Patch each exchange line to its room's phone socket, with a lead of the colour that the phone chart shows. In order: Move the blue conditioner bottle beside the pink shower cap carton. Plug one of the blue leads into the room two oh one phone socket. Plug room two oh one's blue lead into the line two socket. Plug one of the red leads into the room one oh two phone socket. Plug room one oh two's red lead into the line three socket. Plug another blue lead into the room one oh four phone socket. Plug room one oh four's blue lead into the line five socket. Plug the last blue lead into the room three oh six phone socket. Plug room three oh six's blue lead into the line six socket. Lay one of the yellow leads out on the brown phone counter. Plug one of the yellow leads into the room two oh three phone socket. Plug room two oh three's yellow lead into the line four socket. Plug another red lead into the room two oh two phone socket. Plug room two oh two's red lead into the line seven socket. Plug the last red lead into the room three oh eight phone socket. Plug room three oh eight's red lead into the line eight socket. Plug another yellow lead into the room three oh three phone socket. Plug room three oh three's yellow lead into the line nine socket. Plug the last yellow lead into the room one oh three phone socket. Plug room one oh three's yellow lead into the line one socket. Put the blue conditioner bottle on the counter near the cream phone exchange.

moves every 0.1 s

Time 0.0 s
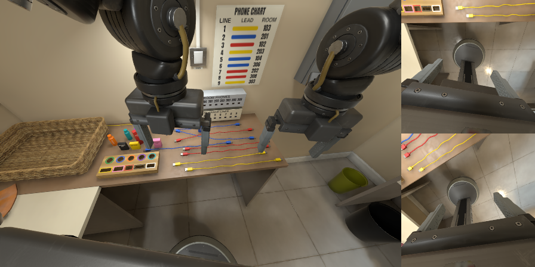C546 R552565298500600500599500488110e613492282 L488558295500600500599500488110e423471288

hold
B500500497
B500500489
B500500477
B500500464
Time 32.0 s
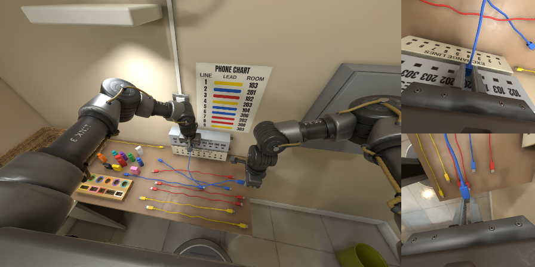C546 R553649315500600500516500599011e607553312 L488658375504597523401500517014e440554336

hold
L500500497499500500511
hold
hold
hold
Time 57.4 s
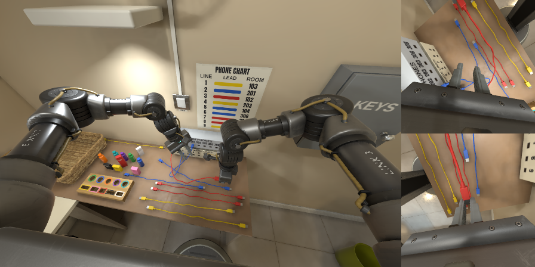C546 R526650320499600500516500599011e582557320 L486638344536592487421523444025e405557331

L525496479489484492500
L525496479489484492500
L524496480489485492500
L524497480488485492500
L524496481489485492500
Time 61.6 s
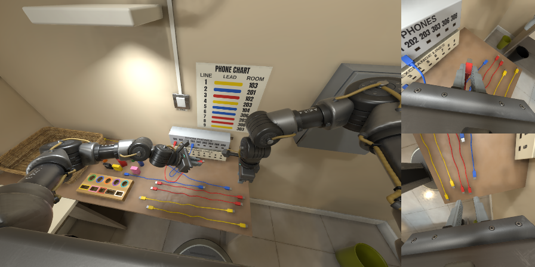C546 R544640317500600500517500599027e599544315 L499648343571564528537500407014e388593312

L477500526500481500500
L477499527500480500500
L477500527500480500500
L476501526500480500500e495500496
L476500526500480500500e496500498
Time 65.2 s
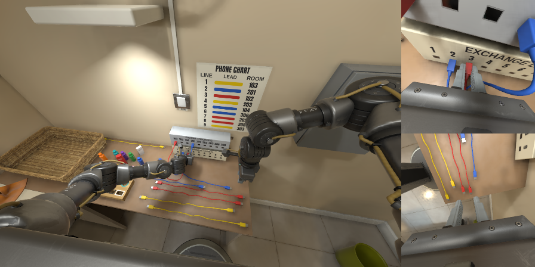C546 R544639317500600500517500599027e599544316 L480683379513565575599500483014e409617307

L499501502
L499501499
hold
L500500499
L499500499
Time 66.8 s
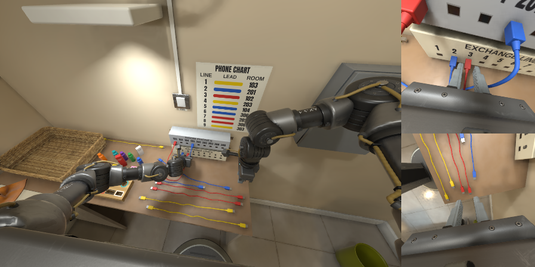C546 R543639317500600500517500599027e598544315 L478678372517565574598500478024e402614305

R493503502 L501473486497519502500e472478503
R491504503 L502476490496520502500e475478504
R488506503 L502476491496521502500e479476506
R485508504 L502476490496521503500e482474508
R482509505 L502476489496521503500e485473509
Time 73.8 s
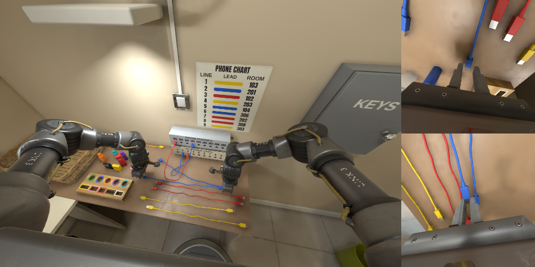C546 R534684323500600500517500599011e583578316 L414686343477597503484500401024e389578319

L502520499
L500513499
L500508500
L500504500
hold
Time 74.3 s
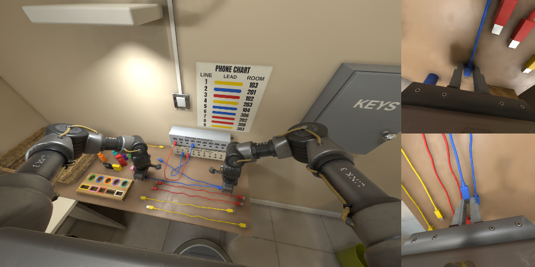C546 R534684323500600500517500599011e583578316 L415692343477597504484500401024e391582319

L500500500
L500500500500500500476
hold
hold
hold
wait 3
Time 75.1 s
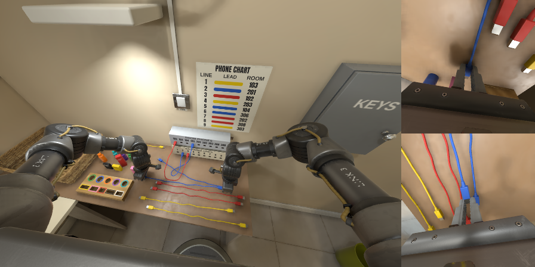C546 R534684323500600500517500599011e583578316 L415692343477597504484500401014e391582319

hold
R500494495 L500493496
R498487489 L499484491
R496475479 L497470483
R494465471 L496459477500502500500
R494458474 L499454475500507500500
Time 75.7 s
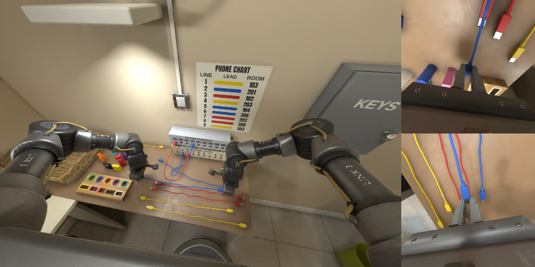C546 R533677317500600500517500599011e584573317 L414684338478597504484500401014e385576317

R495459482 L502456478500513500500
R499468492e499475504 L508464486499517500500
R503479499 L513474495499520500500e502481505
R506489502 L521483503500520500500e515482513
R507492503 L526487507500521500500e521484516
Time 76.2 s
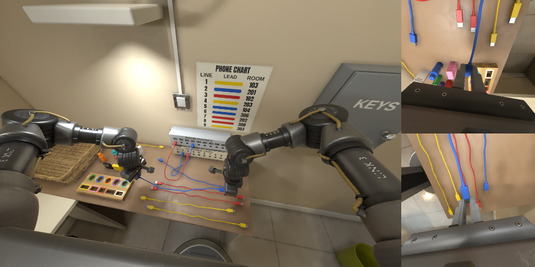C546 R533661311500600500517500599011e586563319 L419666331480597510456501410014e383565318

R507493503 L530489510500520500500
R506493503 L531491511500520500500
R505493503 L531491512500520500500
R505493503 L531492513500521500500
R506493503 L531492513500520500500
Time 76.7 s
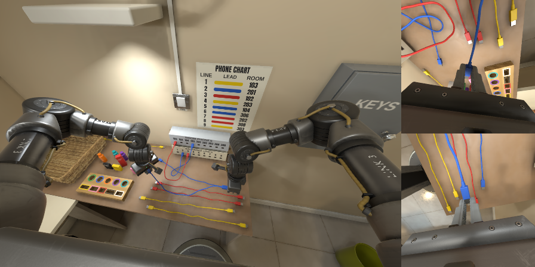C546 R535658313500600500516500599011e589560318 L434661337484597516428500431014e393562325

R507493503 L531491512500520500500
R507493503 L532491512500520500500
R506493502 L531491511500520500500e521493509
R505493502 L532491512500520499500e520492508
R505493503 L531491512501521499500e519491507
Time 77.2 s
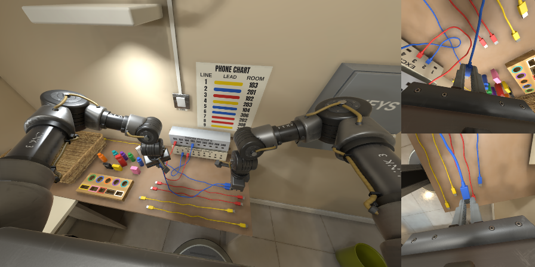C546 R538654314500600500517500599011e592557317 L448657343490597520410500457014e403559330

R506493503 L532491512501520499500e518494506
R506493503 L531491511500520500500
R506492503 L532490512500520500500
R506495502 L532494512500521500500
R506493503 L533494518500520500500
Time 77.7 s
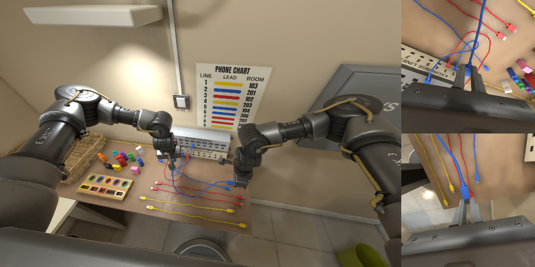C546 R541652316500600500517500599011e595555317 L463654349498597523400500490014e413557333

R505493503 L532498525500519500500
R504494502 L528506535500515500500
R503496502 L521513541501510499500
R502498501 L512514537
L505510525
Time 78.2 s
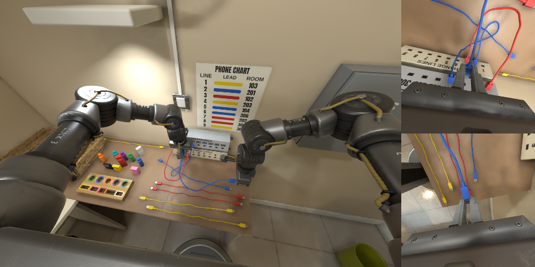C546 R543649317500600500516500599011e597552316 L477656365504597522401500516014e423559335

L502505513500500500500
L500501504
hold
hold
hold
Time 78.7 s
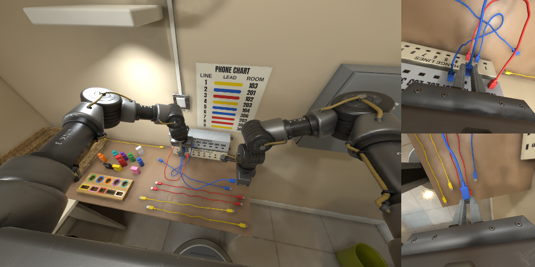C546 R543649317500600500516500599011e597552316 L478658369504597522401500516014e425560335

L500501504
L500501509
L501501512
L502501513
L503501512
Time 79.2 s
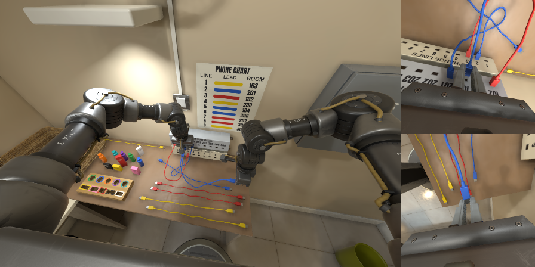C546 R543649317500600500516500599011e597552316 L478658373504597522401501516014e427561335

L502500512
L502500512500500501500
L502500513
L502500513
L502500514
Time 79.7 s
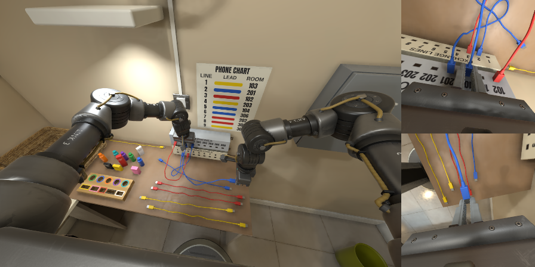C546 R543649317500600500516500599011e597553317 L479658378503598521401500517014e431561337

hold
hold
L501501508
L500501505
L500501501
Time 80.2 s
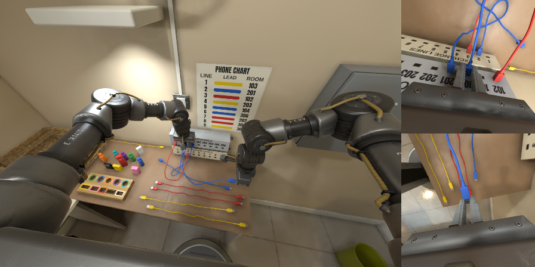C546 R543649317500600500516500599011e597553317 L479658378503598520401499517014e431561337

L499501498502500499500
L500501497
hold
hold
L500500498499500500511
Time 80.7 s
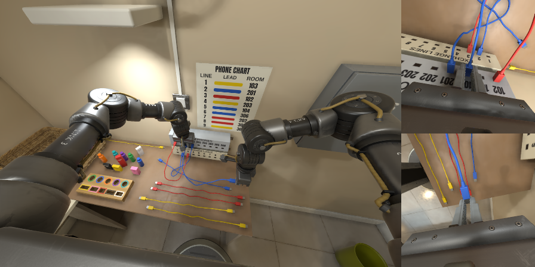C546 R543649317500600500517500599011e597552316 L479658377504597523401500517014e429561335

hold
hold
hold
L499499498
L499493496
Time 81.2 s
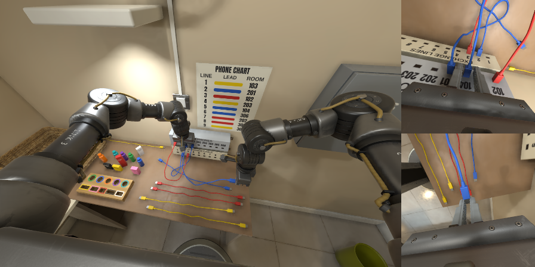C546 R543649317500600500516500599011e597552316 L479658376504598522401500517025e429561336

L499484493
L498472484498497499500
L497463474496494497500
L500464468493490495500
L505471466490487493500
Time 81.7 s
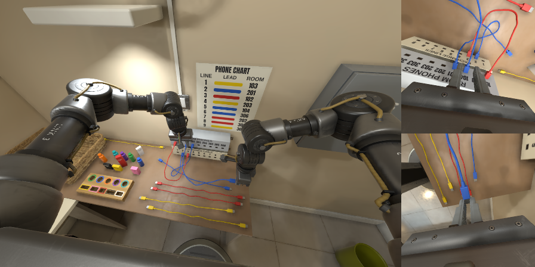C546 R543649317500600500516500599011e597552316 L479644366507598516400506507025e422553335

L512483470488485493500
L519492475488484492500
L524497478488484492500
L524497478489484492500
L523497478489485493500
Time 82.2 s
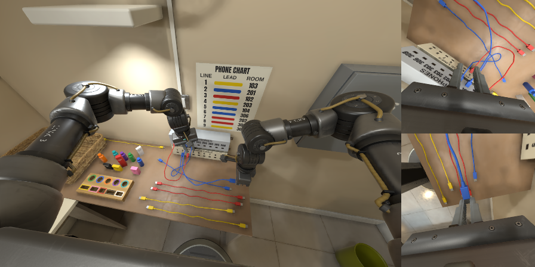C546 R543649317500600500516500599011e597552316 L488640353518598501404518478025e420555334

L523497478489485492500
L524497479489485492500
L523498480489485492500
L524497480489485492500
L524497480489485492500
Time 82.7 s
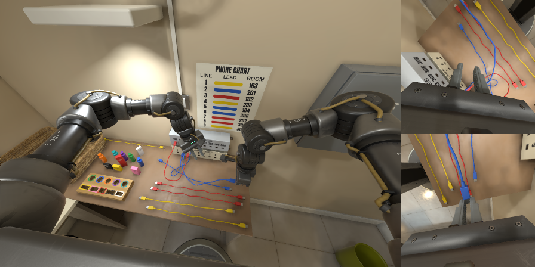C546 R543649317500600500516500599011e597552316 L499639344531595490415523453025e420561334

L524496479488485492500e499514499
L524496479489485492500e497514498
L523496480489485492500
L524496480489484492500
L524496481489484492500
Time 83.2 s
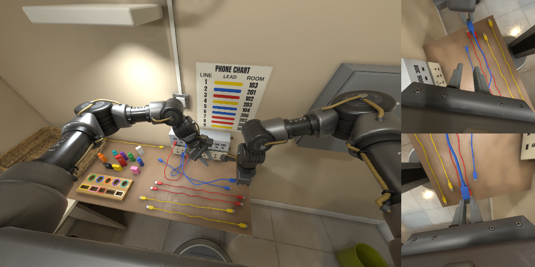C546 R543648317500600500516500599011e597552316 L512636333548586483437521426025e419569333

L523496481489485492500
L524496481489485492500
L523496481489485492500
L524496481489485492500
L523497481489485492500
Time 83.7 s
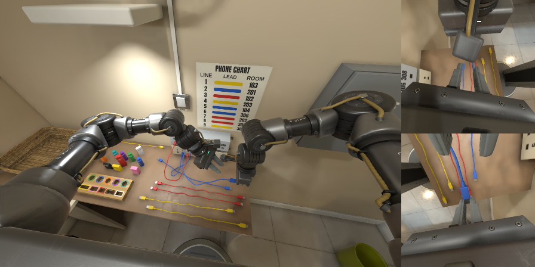C546 R543648317500600500516500599011e597552316 L524634324564575482461512409025e418580330

L524502484489485492500
L523510486490485493500
L522520490491487494500
L519527494493490495500
L515528497e507525489
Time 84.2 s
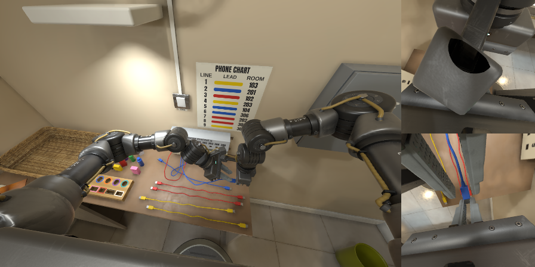C546 R543648317500600500517500599011e597552316 L534641319574566486481501402025e421595325

L511523499499498498500e507516493
L508515500e506509496
L505511499e504506497
L502505499
hold
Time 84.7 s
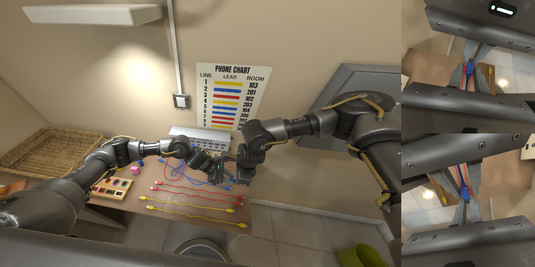C546 R543648317500600500516500599011e597552316 L538648318576564487483500401025e423600322

L500500500
L500500500500500500475
hold
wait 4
R500500499500499500516
hold
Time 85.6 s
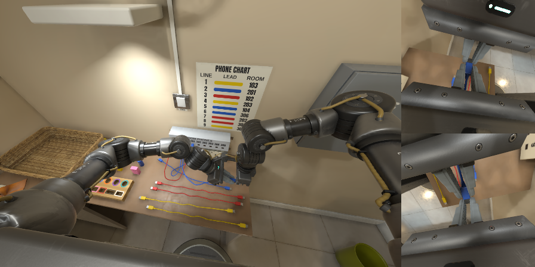C546 R543648317500600500517500599011e597552316 L538649318576564487483500401014e423600322

hold
hold
hold
hold
R503497499 L496499501500499500500
R508493499 L489499503
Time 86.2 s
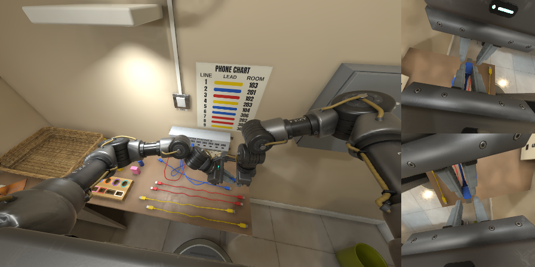C546 R544648317500600500516500599027e598552316 L538648318576564487483500401014e423600322

R515488498 L482500509500495500500
R521485496 L477500516500489500500
R526484495 L476500522500484500500
R528484494e527484486 L477499526500481500500
R526487495 L479500527500480500500
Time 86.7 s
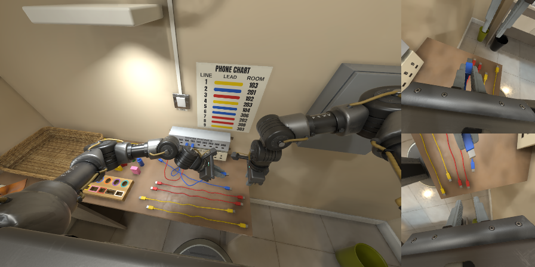C546 R553642315500600500516500599027e609546311 L528648326577564500500500400014e412601319

R522490496 L479500526500480500500
R515494497 L478500527500480500500
L478500527500480500500
R501499500 L478500527500480500500
L477500526500481500500e487501493
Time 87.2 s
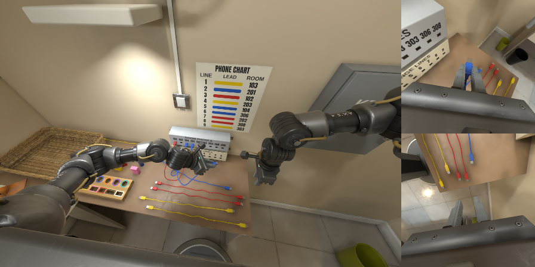C546 R561638314500600500516500599027e615543307 L516648340571564528537500407014e403604314

L477500526500481500500e488501494
L477500527501480500500e490502494
L478500526501480500500
L477500526500480500500
L476501525500480500500
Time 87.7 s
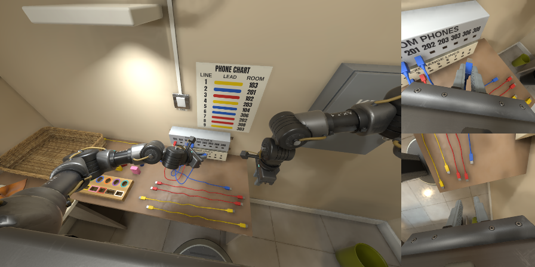C546 R561638314500600500516500599027e615543307 L504648353558564550566500425014e398605311

L477501525500480500500
L480507522500480500500
L486516519500480500500
L491529513500480500500e514519492
L496538508501481500500e519519493
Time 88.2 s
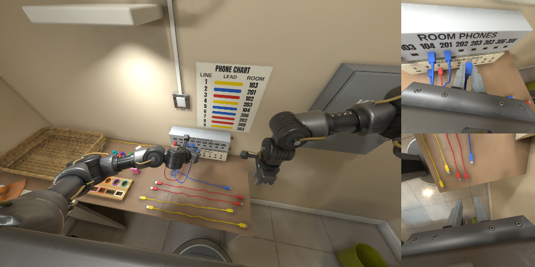C546 R561638314500600500516500599027e615543307 L496653363540564565586499448014e401610308

L500543505501482500500e525518496
L500545503500483500500e529517498
L501542503500485500500e530514500
L501540503501487500500
L502534504501490500500
